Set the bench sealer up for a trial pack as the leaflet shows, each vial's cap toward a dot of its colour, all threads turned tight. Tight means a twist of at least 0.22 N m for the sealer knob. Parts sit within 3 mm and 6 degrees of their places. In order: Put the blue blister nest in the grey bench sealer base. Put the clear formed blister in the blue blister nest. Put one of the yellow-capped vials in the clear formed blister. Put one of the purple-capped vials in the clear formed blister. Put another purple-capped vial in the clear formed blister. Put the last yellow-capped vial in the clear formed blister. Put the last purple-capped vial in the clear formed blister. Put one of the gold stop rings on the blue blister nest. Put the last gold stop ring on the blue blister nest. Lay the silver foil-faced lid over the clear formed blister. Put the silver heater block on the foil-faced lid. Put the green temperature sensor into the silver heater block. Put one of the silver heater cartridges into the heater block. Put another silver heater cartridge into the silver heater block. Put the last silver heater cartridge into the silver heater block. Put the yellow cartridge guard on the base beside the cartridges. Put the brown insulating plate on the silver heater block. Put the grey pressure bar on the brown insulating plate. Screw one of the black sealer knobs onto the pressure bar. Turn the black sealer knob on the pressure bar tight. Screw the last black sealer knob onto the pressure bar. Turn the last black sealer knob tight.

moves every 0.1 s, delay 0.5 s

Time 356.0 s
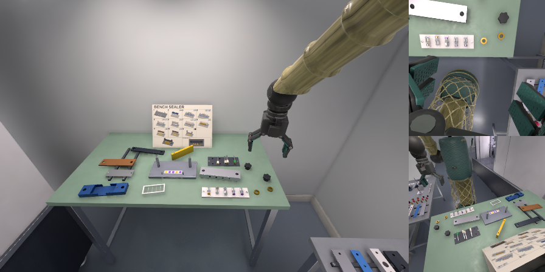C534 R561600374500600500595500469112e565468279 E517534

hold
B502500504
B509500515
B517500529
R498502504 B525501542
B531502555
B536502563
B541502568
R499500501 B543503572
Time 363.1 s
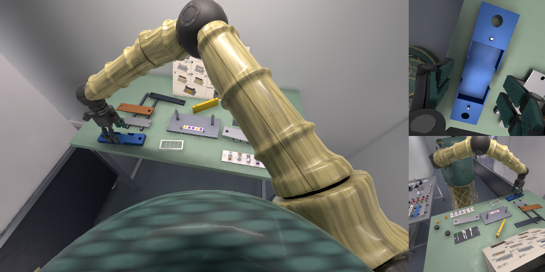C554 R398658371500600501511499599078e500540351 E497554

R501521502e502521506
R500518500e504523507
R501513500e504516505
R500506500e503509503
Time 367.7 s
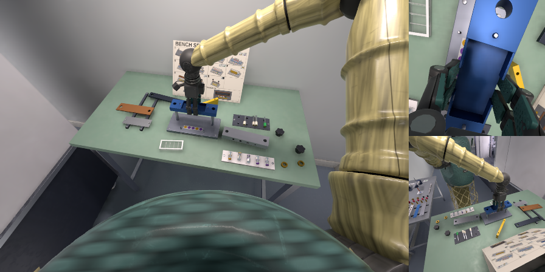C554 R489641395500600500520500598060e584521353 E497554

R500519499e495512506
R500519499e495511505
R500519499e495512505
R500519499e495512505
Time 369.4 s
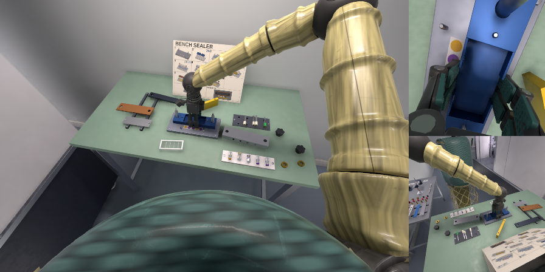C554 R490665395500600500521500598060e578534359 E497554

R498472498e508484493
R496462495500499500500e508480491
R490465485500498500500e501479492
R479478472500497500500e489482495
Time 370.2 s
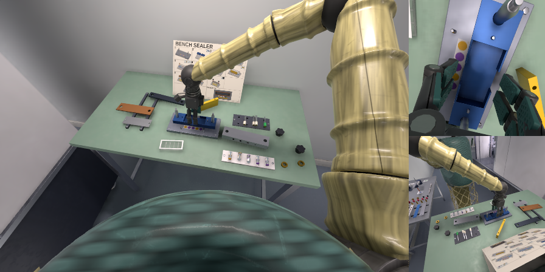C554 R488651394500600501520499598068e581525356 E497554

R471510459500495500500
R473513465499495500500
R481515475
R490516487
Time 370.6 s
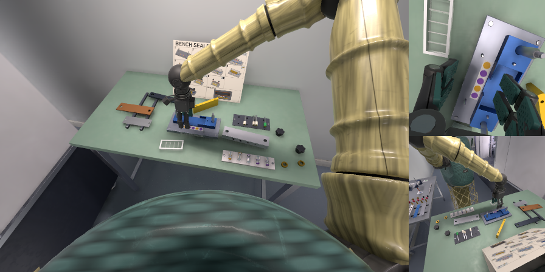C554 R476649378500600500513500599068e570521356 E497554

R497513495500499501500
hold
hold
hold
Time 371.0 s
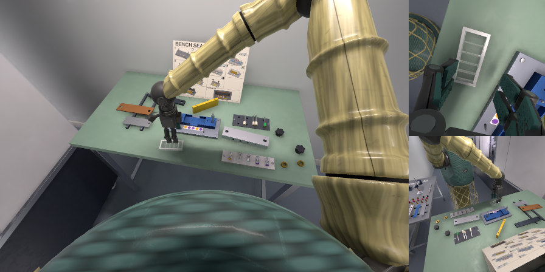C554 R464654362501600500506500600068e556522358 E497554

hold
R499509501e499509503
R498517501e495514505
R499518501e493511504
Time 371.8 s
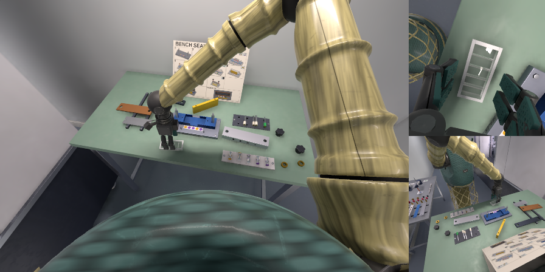C554 R462661360500600500505500600068e553526359 E497554

R500500500
R500500500500500500476
hold
hold
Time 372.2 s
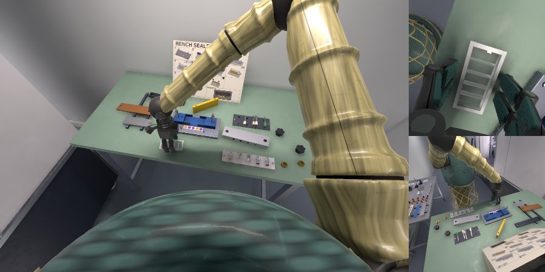C554 R461666360500600500505500600068e552529360 E497554

hold
R500498500
R501490502
R504480506500501500492
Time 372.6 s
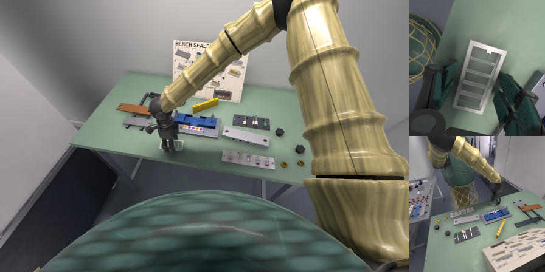C554 R461666360500600500505500600054e552529360 E497554

R513474516500502500500e522487495
R522475527500503500500e532491496
R528480537500505500500e536496497
R531485542500505500500e535499497
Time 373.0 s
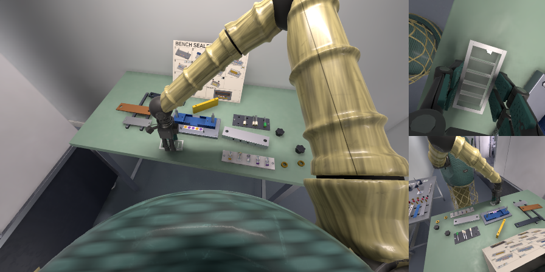C554 R462664360500600500505500600051e553528360 E497554

R532489542500505499500e532502497
R531492541500505499500
R529497539500505500500
R526501534500505500500
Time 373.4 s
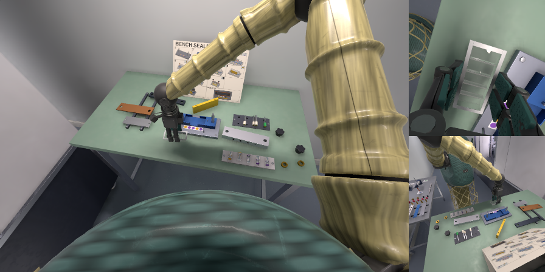C554 R470654371500600500510500599051e565523358 E497554

R517507523e512508501
R508510512e504509503
R503507505501501499500e500505502
R500502501e500500500
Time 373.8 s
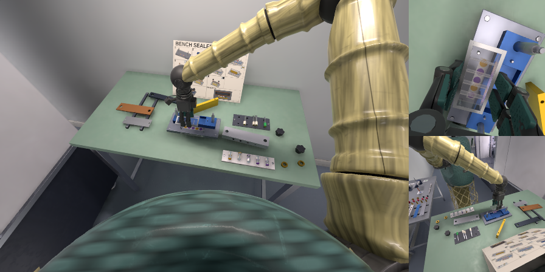C554 R484650389500600499518501598051e578525356 E497554

hold
R500500499
hold
R500503500
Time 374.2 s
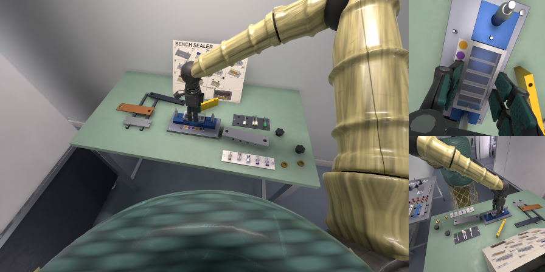C554 R489654396500600499521501598051e581528357 E497554

R500506500
R500508500
R499508500
R499507500
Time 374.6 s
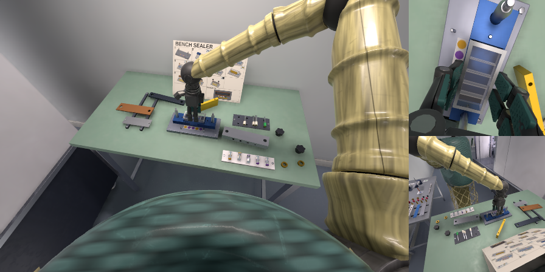C554 R489654395500600500521500598051e580528357 E497554

R500506500
R500504499
hold
hold
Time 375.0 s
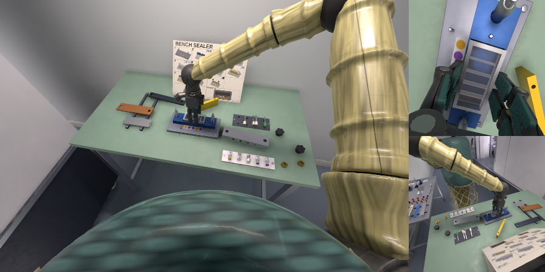C554 R489657396500600499521500598051e580530358 E497554

hold
R500499500500500501512
hold
R500500500500500500500
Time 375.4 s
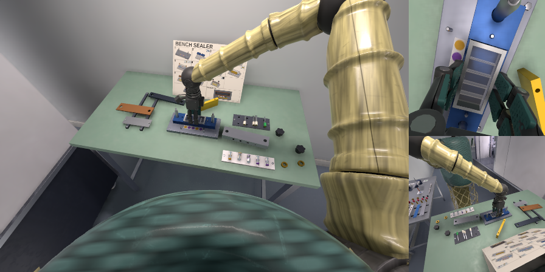C554 R489659395500600500521500598051e579530358 E497554

hold
R499495500
R500485499
R502473497e509486493
R504462494e514480489
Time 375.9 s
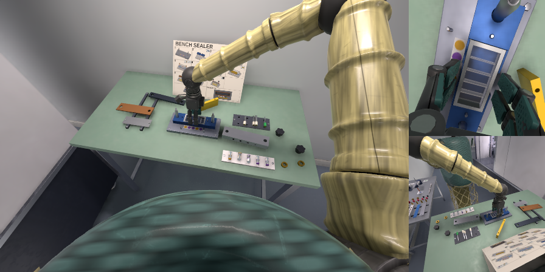C554 R489659396500600500521500598064e579531358 E497554

R511462487e519475485
R519469475e526475482
R527482466500500500496e530480482
R531496461e530485483
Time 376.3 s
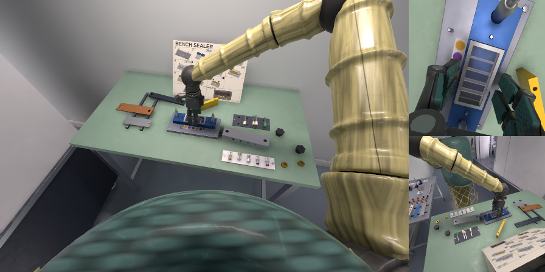C554 R490655395500600500521500598064e581527356 E497554

R532507460e526492486
R531512460e526495487
R531513459499500499492e525496487
R531513459e524498488
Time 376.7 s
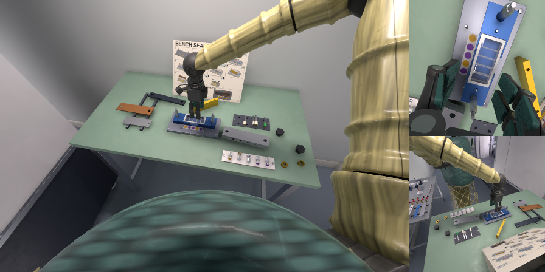C554 R496640387500600500521500598064e592516349 E497554

R531513460e523498488
R529513462500501500500e522498488
R526515466e519502491
R523517471e515506495
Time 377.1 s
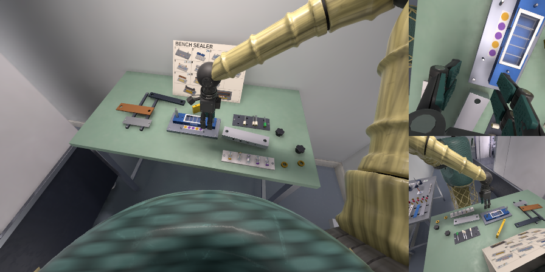C554 R509643370499600501521500598056e603513343 E497554

R517518478
R509517487
R503513495
hold
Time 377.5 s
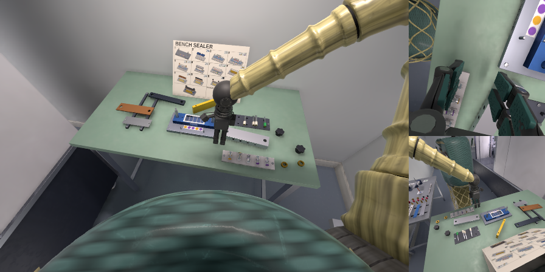C554 R522649353499600501522499598052e613513338 E497554

hold
hold
hold
R499509500499499500500
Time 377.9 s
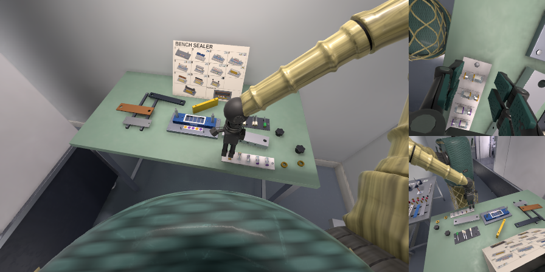C554 R528657345500600500522500598052e615516338 E497554

R498517499499498500500
R499518500e494513509
R499514500e497511507
R499507499e498507504
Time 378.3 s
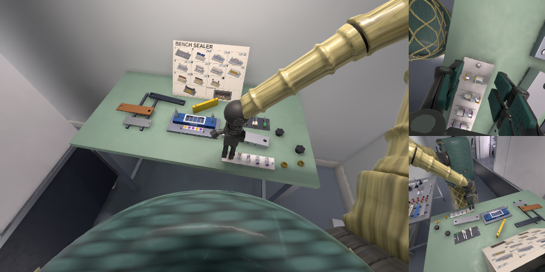C554 R528657345500600500522500598052e614516339 E497554

Re499502502
hold
hold
R500500500500500500481
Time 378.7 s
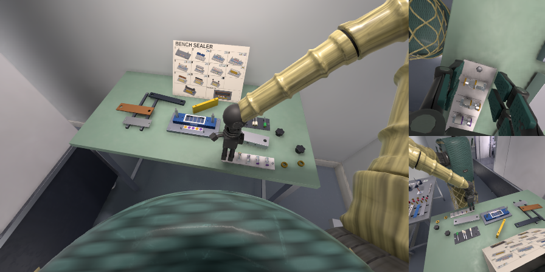C554 R528663345500600499520501598052e612521342 E497554

hold
hold
hold
R500499500
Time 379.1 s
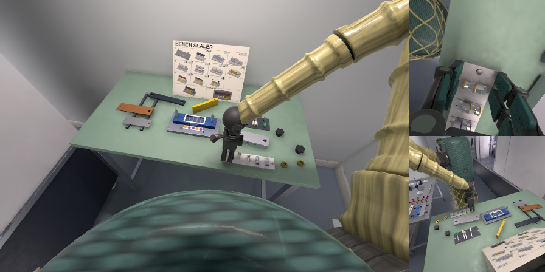C554 R527665345500600499520501598052e612522343 E497554

R498490501500500500494
R495481504
R486477513e494487496
R477477523e487490501
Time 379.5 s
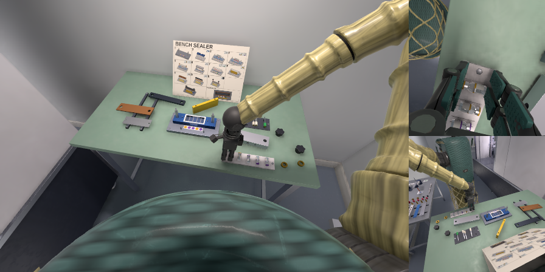C554 R528665345500600499520501598037e612522343 E497554

R470482531500500499500e478495508
R465488535e474501513
R463493536
R463494537
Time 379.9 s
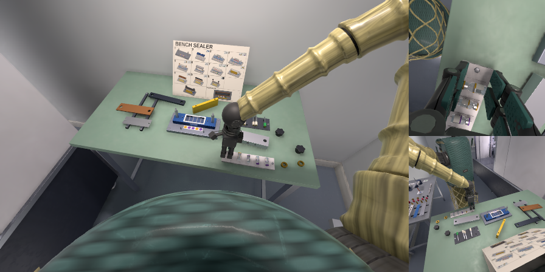C554 R525658347500600500520500598037e611517341 E497554

R463494537e472507514
R463494537e473510514
R464494537e472510513
R464495537e472509512
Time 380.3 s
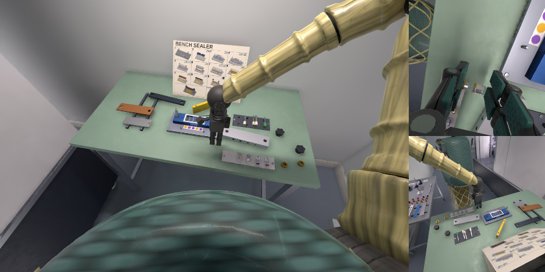C554 R511652362501600499520501598037e600517346 E497554

R464495536e471511512
R465497534e471512511
R468501531e472515511
R474506526
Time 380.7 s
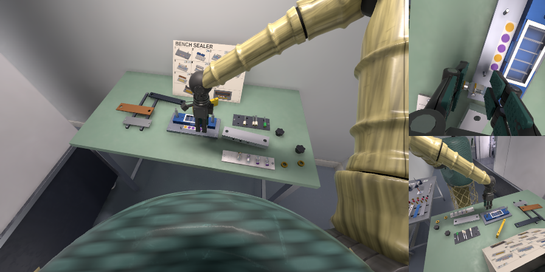C554 R495650378501600499520501598037e587520352 E497554

R483510518
R492512509
R497508503
hold
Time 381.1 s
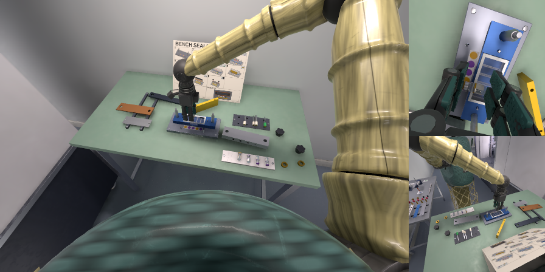C554 R480648393501600499520501598037e575526358 E497554

hold
hold
R501504500
R501507500
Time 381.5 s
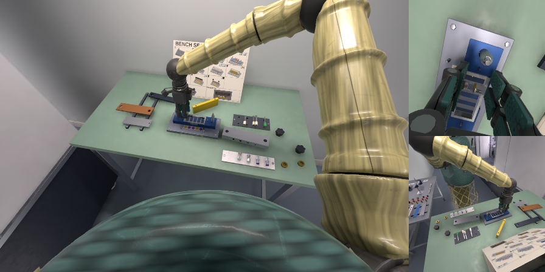C554 R475653399501600500520500598037e569530360 E497554

R500508499
R500508499
R500508500
R500507500
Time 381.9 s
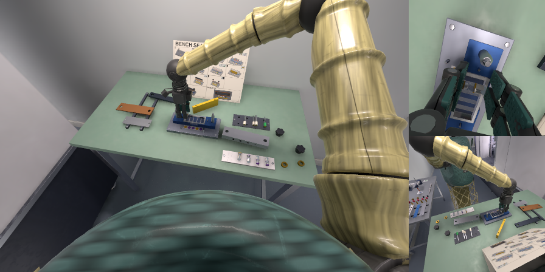C554 R476653399501600500520500598037e569531360 E497554

R500505500
hold
hold
hold
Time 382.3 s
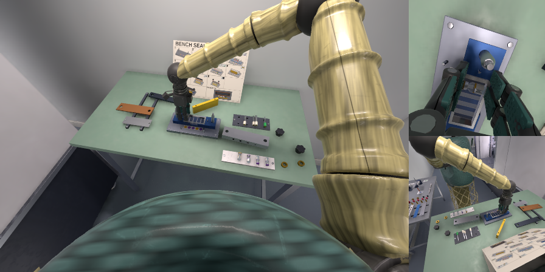C554 R476657399500600500520500598037e568532361 E497554

R500499500500500500512
hold
hold
hold
R500494499500500500503e504499499
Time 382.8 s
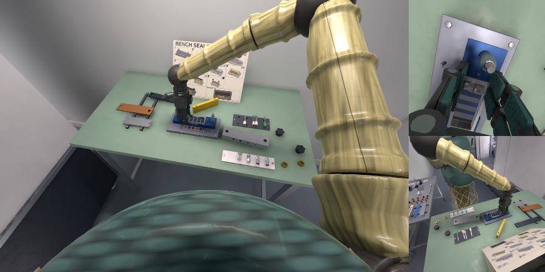C554 R476658399500600500520500598037e568533361 E497554

R500484499e507493497
R503471498e510485494
R507460496e516477490
R517459489e525473486
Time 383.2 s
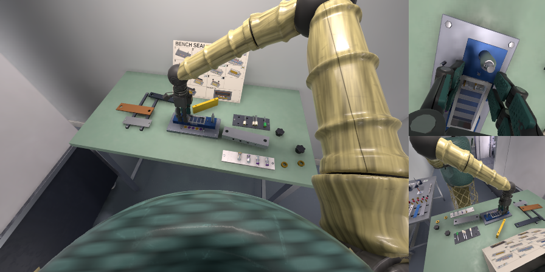C554 R476658399500600500520500598049e568533361 E497554

R530467481500499500500e535473483
R540480476e541479482
R546494473e543486482
R547504471e543491483
